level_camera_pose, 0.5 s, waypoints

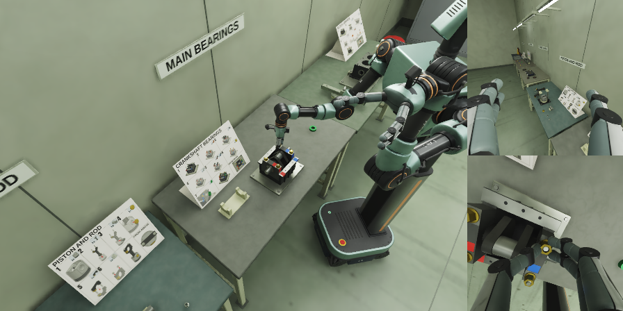R 179 1144 1028, 1 100 0, 25 0 97, 8, tips 0 -13 145, 12 12 146, -12 12 145. L 257 437 454, -90 17 -39, -39 6 92, 126, tips 0 75 145, 12 -74 147, -12 -74 147. Base. Camera 1315, -5 77 64, 100 7 0
R545786507501600500525500597008t500500500i500500500m500500500 L564609363410517461461506592126t500500500i500500500m500500500 B500500500

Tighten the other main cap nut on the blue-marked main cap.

R545786507500600500594500535000t500517492i500487494m500486494 L564609364410517461461506592126
